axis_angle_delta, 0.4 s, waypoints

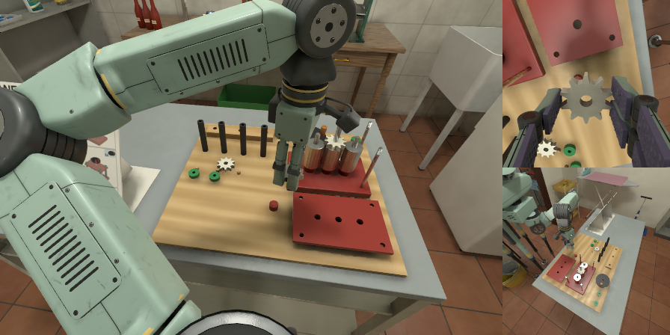R 537 -141 176, 0 0 -100, -83 56 0, 49. Base. Head -10 45. Camera 236 -14 493, 70 -12 -70, -17 -99 0

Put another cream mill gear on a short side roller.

position: 10.5 -9.0 2.5; rotation: 0.00 -0.55 -0.84 0.6; gripper: 4.2
base: 0.0 0.0 0.0
